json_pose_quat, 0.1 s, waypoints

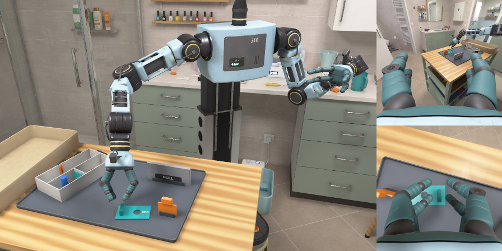R 491 -618 82, 49 -19 -85, -36 -93 0, 26, tips 19 -21 131, 19 21 131, -19 21 131, -19 -21 131. L 415 170 322, 32 -95 -7, -95 -32 0, 112, tips 19 66 131, 19 -66 131, -19 -66 131, -19 66 131. Base. Camera 1294 -687 687, -85 31 -43, 35 94 -1
{"right": {"position": [0.491, -0.618, 0.082], "rotation": [0.050, 0.945, -0.175, 0.271], "gripper": 0.026, "thumb": [0.019, -0.021, 0.131], "index": [0.019, 0.021, 0.131], "middle": [-0.019, 0.021, 0.131], "ring": [-0.019, -0.021, 0.131]}, "left": {"position": [0.415, 0.170, 0.322], "rotation": [0.398, 0.595, -0.427, 0.553], "gripper": 0.112, "thumb": [0.019, 0.066, 0.131], "index": [0.019, -0.066, 0.131], "middle": [-0.019, -0.066, 0.131], "ring": [-0.019, 0.066, 0.131]}, "base": [0.000, 0.000, 0.000]}

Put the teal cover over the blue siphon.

{"right": {"position": [0.491, -0.619, 0.082], "rotation": [0.049, 0.945, -0.175, 0.271]}, "left": {"position": [0.415, 0.169, 0.321], "rotation": [0.398, 0.594, -0.427, 0.553]}, "base": [0.000, 0.000, 0.001]}
